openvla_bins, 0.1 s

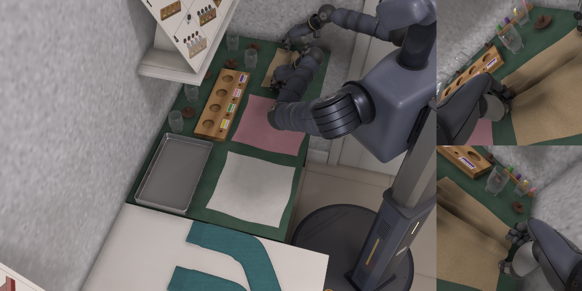R 327 -408 1998, 3 61 79, -95 -22 21, 47, tips 14 16 124, 22 78 127, 4 77 126, -12 78 122, -28 80 109. L 262 -242 1893, 3 60 80, 94 25 -23, 0, tips 11 -49 120, 22 -54 126, 3 -58 125, -12 -49 122, -27 -86 110. Base. Camera 1372, -5 -61 -79

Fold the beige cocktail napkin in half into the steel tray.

128 128 128 128 128 128 123 128 128 128 128 128 128 129 128 127 128 128 128 128 128 128 128 128 128 128 128 128 0 128 128 128 128 128 128 128 128 128 128 128 128 128 128 128 128 128 128
